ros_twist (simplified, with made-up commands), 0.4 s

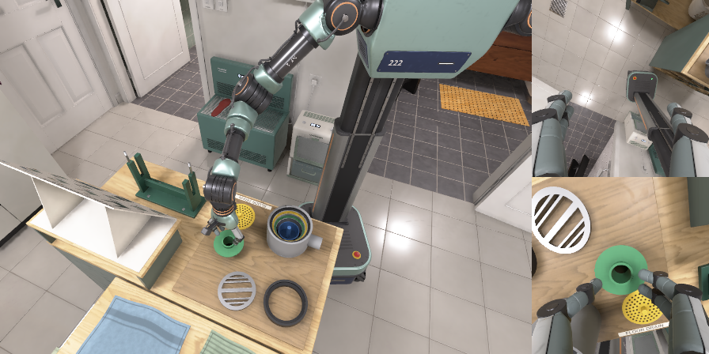R 392 -540 105, 1 -1 -100, -61 -79 0, 50, tips 0 -34 146, 12 33 147, -12 33 146. L 315 325 536, 0 0 -100, 0 -100 0, 126, tips 0 75 145, 12 -74 147, -12 -74 147. Camera 845 -447 915, -65 3 -76, 2 100 2

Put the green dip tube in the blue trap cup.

right_twist: {linear: {x: 0.000, y: -0.001, z: -0.021}, angular: {x: 0.01, y: 0.03, z: -0.06}}
right_gripper: {position: 0.050}
right_thumb: {thumb_x: 0.000, thumb_y: 0.000, thumb_z: 0.000}
right_index: {index_x: 0.000, index_y: 0.000, index_z: 0.000}
right_middle: {middle_x: 0.000, middle_y: 0.000, middle_z: 0.000}
left_twist: {linear: {x: 0.000, y: 0.000, z: 0.000}, angular: {x: 0.00, y: 0.00, z: 0.00}}
left_gripper: {position: 0.126}
left_thumb: {thumb_x: 0.000, thumb_y: 0.000, thumb_z: 0.000}
left_index: {index_x: 0.000, index_y: 0.000, index_z: 0.000}
left_middle: {middle_x: 0.000, middle_y: 0.000, middle_z: 0.000}
